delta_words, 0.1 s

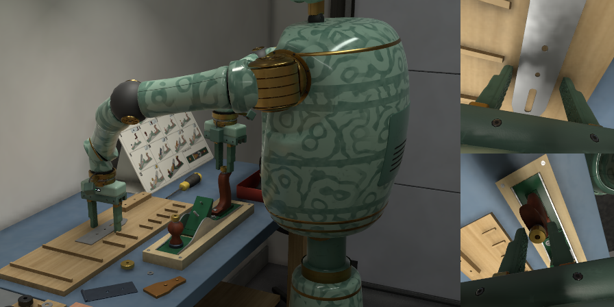R -14 583 1754, -1 100 -1, 77 0 -64, 28. L -324 710 1649, 0 100 1, -90 0 43, 63. Base. Camera 1616, 0 30 95, 100 0 0

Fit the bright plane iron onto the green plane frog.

R left 1 cw 6 close 24 L right 1 down 2 tipaway 0 open 1
